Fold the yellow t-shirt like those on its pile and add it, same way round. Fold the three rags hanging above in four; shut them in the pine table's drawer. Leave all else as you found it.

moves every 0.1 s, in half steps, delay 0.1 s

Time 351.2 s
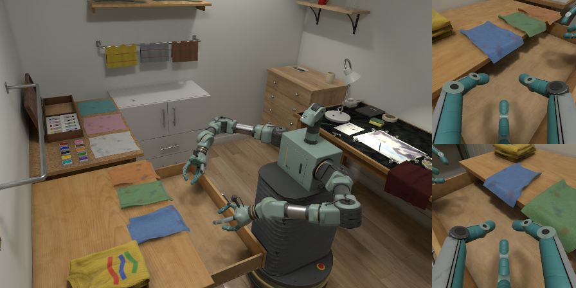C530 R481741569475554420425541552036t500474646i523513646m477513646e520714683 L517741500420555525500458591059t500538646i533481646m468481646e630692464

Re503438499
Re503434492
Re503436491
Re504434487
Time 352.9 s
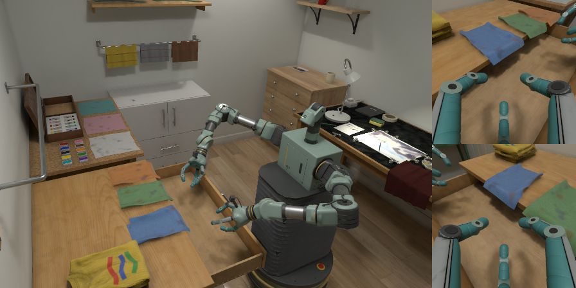C530 R481742565475553419425542551064t500460646i534520646m466520646e519696676 L514742501419553525501458591065t500541646i535480646m465479646e626694464

R496514448493500502500 L463514509502500507500
R496514448493500502500 L463514511502500507500
R494514448493500502500 L463514509502500507500
R494514448492500504500e485522451 L463514511502500507500
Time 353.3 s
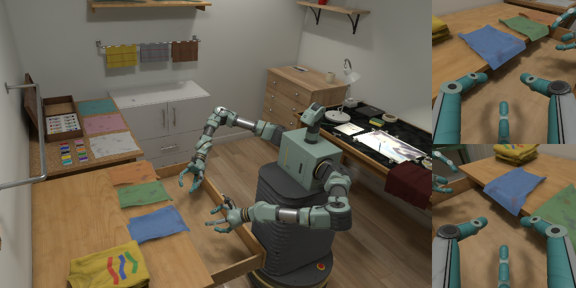C530 R479745556474550417425544549065t500459646i535520646m465520646e517699669 L508745502417550526502457590066t500541646i535480646m465479646e621698465

R493516449492500504500e485528451 L463516509503500509500
R493516449491500503500e486532453 L463516509503500509500
R493516449491500503500 L461516508503500509500
R493516449489500503500 L460516508503500509500
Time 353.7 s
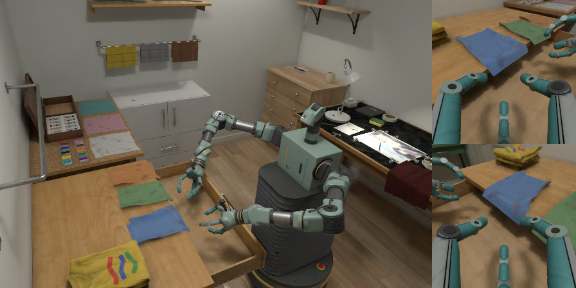C530 R478748548474546415424545547065t500459646i535520646m465520646e515703663 L501747503415546527504455589066t500541646i535480646m465479646e616703466

R491518451489500503500 L458516507503500511500
R486518453489502503500 L458518507503500511500
R481518454 L456520506
R478520457 L454520506
